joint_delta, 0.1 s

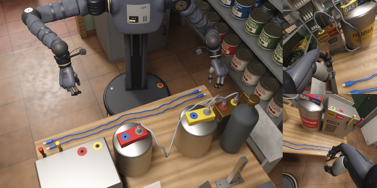R joints 82 78 -77 114 81 -69 46, 489 -326 1006, -17 23 -96, 98 -6 -19, 29, tips 15 25 124, 23 69 125, 6 69 125, -10 40 66, -21 39 60. L joints -3 40 14 131 30 -86 42, 459 368 930, 18 -13 -98, -91 -41 -11, 28, tips 15 -25 124, 24 -69 125, 7 -69 125, -10 -40 66, -21 -39 60. Torso joints 687. Base. Camera 1423 -112 2165, -60 6 -80, 9 100 1

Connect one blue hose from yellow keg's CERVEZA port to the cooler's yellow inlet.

R490497497479498519471501t500500500m501501500r500500500l500500500 L500500493499495497501499t500501500i499499501m500500500r500500500l500500500 B500500500
